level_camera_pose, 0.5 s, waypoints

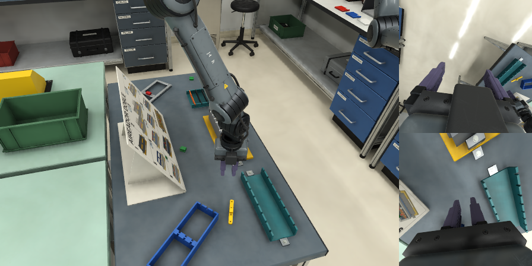R 101 705 597, 0 100 0, 100 0 -4, 24. L 588 477 587, 0 100 0, -83 0 -55, 94. Base. Camera 1631, 1 67 74, 100 -1 0
R525676399500600500600500496024 L647619397500600500417500445094 B500500500

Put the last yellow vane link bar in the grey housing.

R527684373500600500599500486024
